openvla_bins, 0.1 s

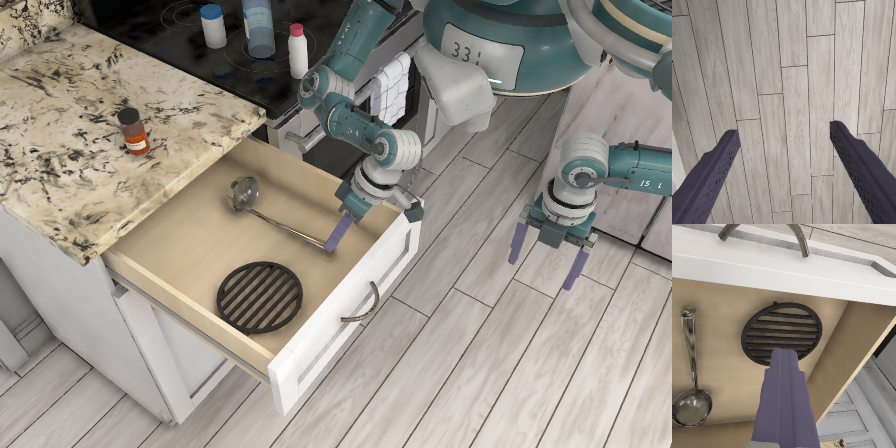R -7 33 1050, -43 63 64, -43 48 -76, 0. L 324 71 954, 1 67 75, 82 42 -39, 80. Camera 999, -1 -67 -75

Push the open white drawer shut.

143 140 127 125 130 128 0 128 128 128 128 128 128 255
